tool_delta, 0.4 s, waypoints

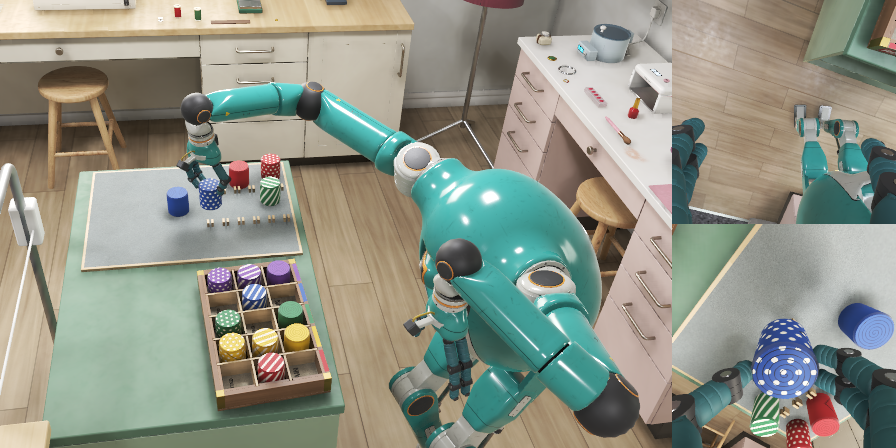R -251 1088 1474, 6 99 13, -84 -2 54, 47, tips 0 -33 145, 12 32 146, -12 32 147. L 236 994 860, 0 100 1, -43 -1 90, 126, tips 0 75 145, 12 -74 147, -12 -74 147. Base. Camera 1242, 4 63 78, 100 -6 0

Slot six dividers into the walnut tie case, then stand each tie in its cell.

R604396484498500484485t500515496i500489498m500489498 L500500501
